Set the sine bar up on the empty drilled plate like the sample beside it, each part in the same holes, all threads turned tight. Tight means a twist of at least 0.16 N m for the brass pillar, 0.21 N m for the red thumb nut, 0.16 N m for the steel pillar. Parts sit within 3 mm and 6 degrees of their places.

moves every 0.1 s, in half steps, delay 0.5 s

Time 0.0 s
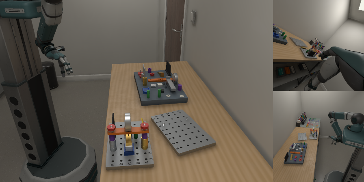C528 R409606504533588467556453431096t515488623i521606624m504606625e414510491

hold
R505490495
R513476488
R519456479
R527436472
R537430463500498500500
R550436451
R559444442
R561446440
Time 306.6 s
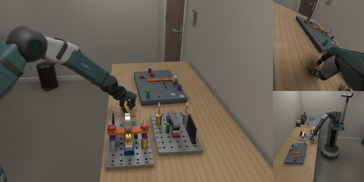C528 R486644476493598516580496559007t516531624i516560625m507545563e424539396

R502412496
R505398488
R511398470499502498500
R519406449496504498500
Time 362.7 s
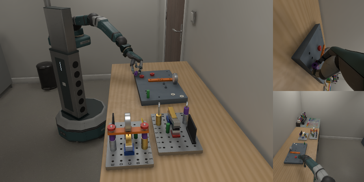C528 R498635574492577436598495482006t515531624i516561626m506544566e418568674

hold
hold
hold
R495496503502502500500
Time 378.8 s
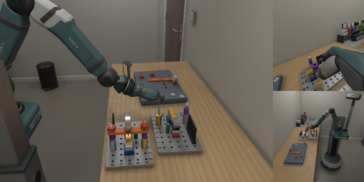C528 R521611444552564557574501433007t516531624i516561626m506545562e414513428

hold
R500502500
R500502500
R500504500
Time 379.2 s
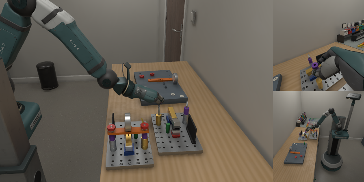C528 R521613444552564557574500433007t516531624i516561626m506545562e415514428

R500506500
R500510500
R500512500
R500512500
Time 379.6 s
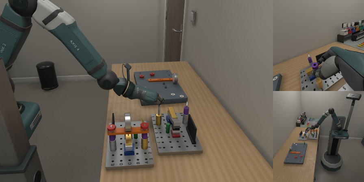C528 R521613444552564557574500433007t516531624i516561626m506545562e415514428

R500510500
R500510500
R500510500
R500512500
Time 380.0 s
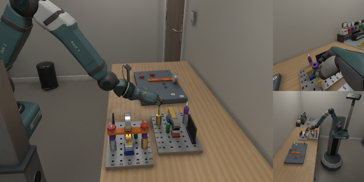C528 R521615443552564557574500433007t516531624i516561626m506545562e416514428

R500512500
R500512500
R500510500
R499510501
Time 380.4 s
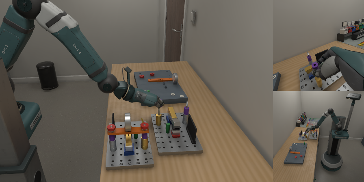C528 R521617443552564557574500433007t516531624i516561626m506545562e418516428

R499512501
R500512500
R500512500
R500510500
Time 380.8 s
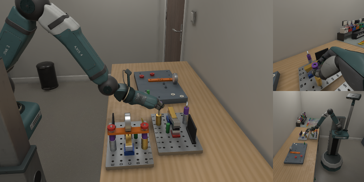C528 R521620443552564557574500433007t516531624i516561626m506545562e420517428

R500510500
R500510500t500513496
R500512500
R500512500
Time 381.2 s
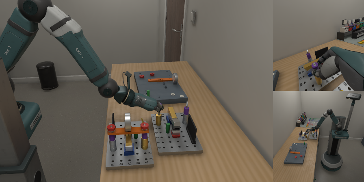C528 R521622444552564557574500433007t516531624i516561626m506545562e421518428

R500510500
R500510500
R500510500
R500510500
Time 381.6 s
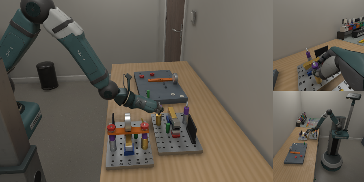C528 R521624444552564557574500433007t516531624i516561626m506545562e423519429

R500508500
hold
hold
Rt501506498i501493498
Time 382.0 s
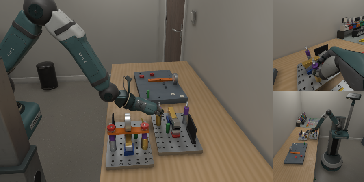C528 R521627444552564557574500433007t515531624i516561626m506545562e425521429

Rt499500500i500499500
Rt500498500i500502500
Rt500496500i500504500
Rt500494500i500508500m500500502
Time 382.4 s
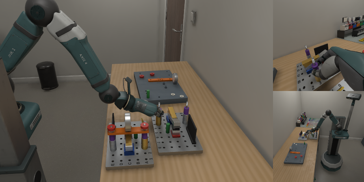C528 R521628444552564557574500433007t516531624i516561626m506545562e426521429

Ri499507499m500499507
Rt500498500i499503499m500498508
Rm500499507
R499494501i500499500m500500505
R499482501m500500502
R500468500m500500502
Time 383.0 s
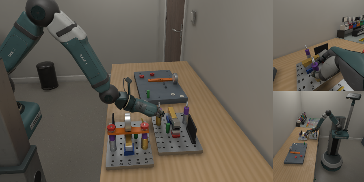C528 R521628444552564557574500433016t515526624i516568626m506545563e426522429

R500456500m500500502
R498446504497498500500
R498442513494494503500
R499452523493492507500
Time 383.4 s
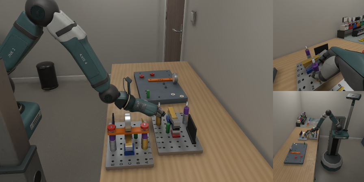C528 R521627444552564557574500433017t515525624i515569625m506543572e425521429

R500470533491488508500
R498486540488486508500
R496494541487484509500
R498498540485482508500
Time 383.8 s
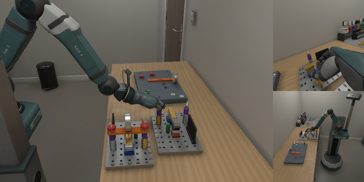C528 R520618444551565557575499434016t515525624i515569625m506543574e419517428

R498500540485482508500
R498500540485482508500
R496500538485482508500
R496500538485482508500
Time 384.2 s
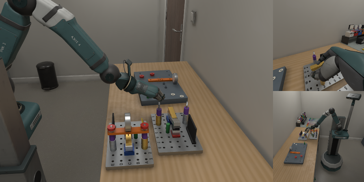C528 R520612451542571556580499441016t515525624i515569625m506543574e414513430

R496502538485482508500
R498502540484480506500
R496502538484480506500
R496502538484480503500
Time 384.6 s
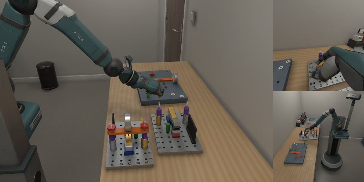C528 R519613459531580552588498452016t515525624i515569625m506543574e413513432

R496502538484478503500
R496502538484478503500
R498500540484478503500
R496502538483476502500
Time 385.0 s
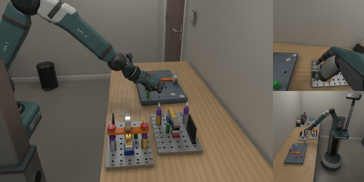C528 R518613466520586546594497465016t515525624i515569625m506543574e413513434

R495502539484476501500
R495502539484476501500
R496502541484476501500
R496502541483474499500
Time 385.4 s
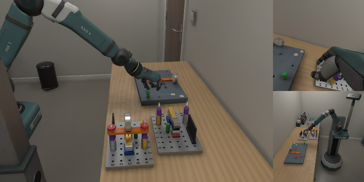C528 R517614474511592538598497480016t515525624i515569625m506543574e414514437

R495504539483474499500
R495504539483474496500
R495504542485472495500
R493508544485472495500
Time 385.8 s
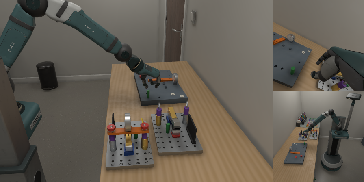C528 R516614481504596528600496498016t515525624i515569625m506543574e416516440

R493510544485472495500
R493514541486474496500
R495518537488478495500
R496524528492484497500
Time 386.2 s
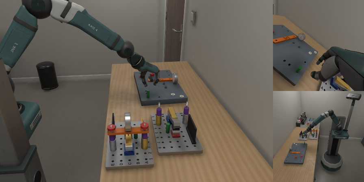C528 R515615489502599516598495518016t515525624i515569625m506543574e417517444

R496534517495490497500
R498532507
R499520501
R499510501
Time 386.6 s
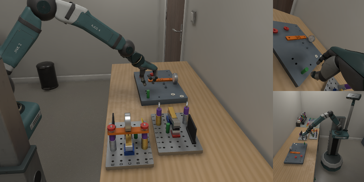C528 R514618497503600505593496538016t515525624i515569625m506543574e419520448

hold
hold
hold
R497508500
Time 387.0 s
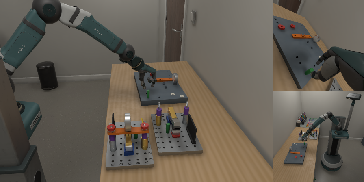C528 R513624500504600502590495544016t515525624i515569625m506543574e421523450

R497518500500500500500t500504499i500497499m500500499
R499526501t500502500i500498500m500501500
R500526500t500504500i500497500
R500524500t501508499i501493499m500500497
R500518500t500499500i500501500m500500501
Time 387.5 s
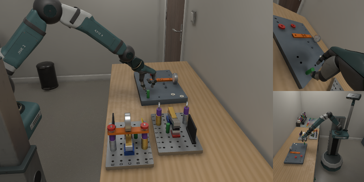C528 R513625500504600502590495544016t515525624i515569625m506543574e422523451

Ri499502501m500500501
Rt499496501i499503501
hold
hold
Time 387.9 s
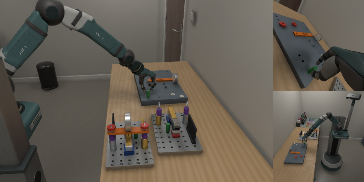C528 R513630500504600502590495544013t515527624i515567625m507544574e424525452

R500502500t500506500i500495500
hold
Rt500506500i500494500
Rt500505500i501494500
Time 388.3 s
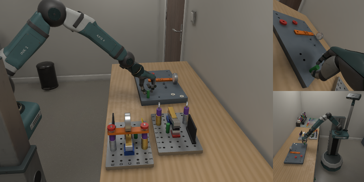C528 R513632500504600502590495544013t515527624i515567625m507544574e424526452

Rt500505500i501494500
Rt500504499i501496499
Rt501510496i502491496m500500497
Rt501515494i502485494
R500498500t501515494m500500497
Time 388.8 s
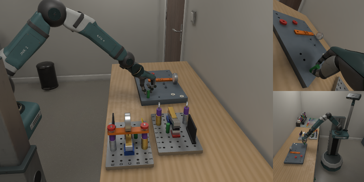C528 R513632500504600502590495544005t515532625i515562626m507544574e425526452

R500488500t501516495i502485495m500500497
R499476501m500500497
R493462507500498500500t502515495m500500497
R483454517500496500500m500500497
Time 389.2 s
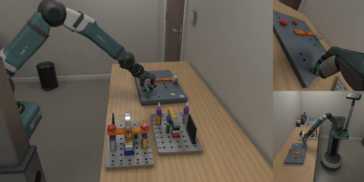C528 R513632500504600502590495544003t515534624i516560625m507544572e425526452

R464458540500490500500
R446464559500486500500m500500497
R432470574500482500500
R427476581500482500500m500500497
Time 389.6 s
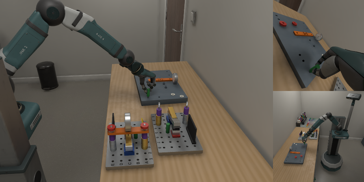C528 R513629500504600502590495544002t515534624i516560625m507544569e424525452

R427480584500480500500
R424484584500480500500
R423482585501480501500
R424482584501480501500
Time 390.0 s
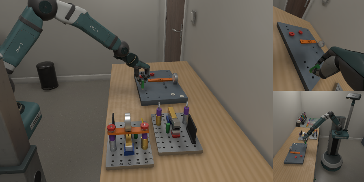C528 R504620509504600503586495551002t515534624i516560625m507544566e417520452

R426482585501480501500
R424482584500480500500
R424482584500480500500
R426482582501482501500
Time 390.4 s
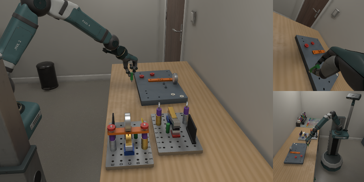C528 R489616526504600503578495563002t515534624i516560625m507544563e410517456

R434486573501484501500
R443488562500486500500
R458490546500490500500
R471494531500494500500
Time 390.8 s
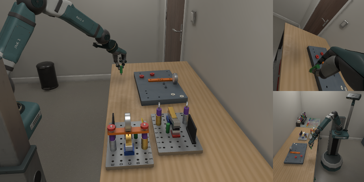C528 R474613543504600504567495574002t515534624i516560625m507544563e404517461

R484498515500496500500
hold
hold
hold
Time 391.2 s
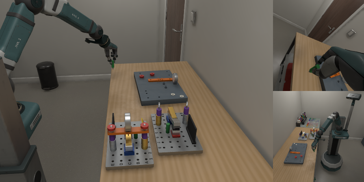C528 R461610557503600504559495581002t515534624i516560625m507544563e400517466

B499500500
B490500502
B476500505
B464500507
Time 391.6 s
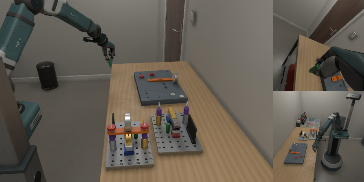C528 R458609560503600504557495582002t515534624i516560625m507544563e399518467

B463500507
B474500505
R500502506
B500500495
B502500485
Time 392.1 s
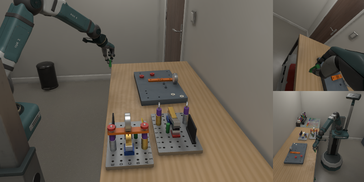C528 R458610557503600504556495583002t515534624i516560625m507544563e399518463

B500500475
R502498496 B500500467
R501500499 B500500459
B500500452
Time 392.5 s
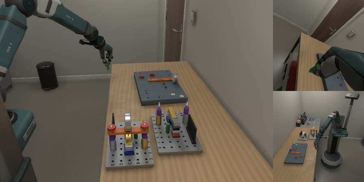C528 R456609546503600505555495583002t515534624i516560625m507544563e399518452

B500500445
R501498499 B500500439
B500500433
B500500428
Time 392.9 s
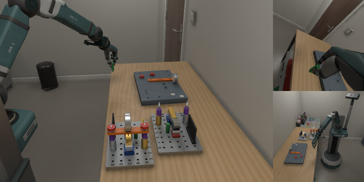C528 R465609541503600504560495580002t515534624i516560625m507544563e402518451

R501500498 B500500423
B500500420
B500500418
B500500416
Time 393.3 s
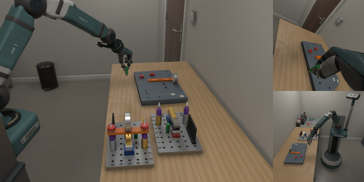C528 R487609525503600504572495569002t515534624i516560625m507544563e411518446

B500500415
B500500415
B500500416
B500500417
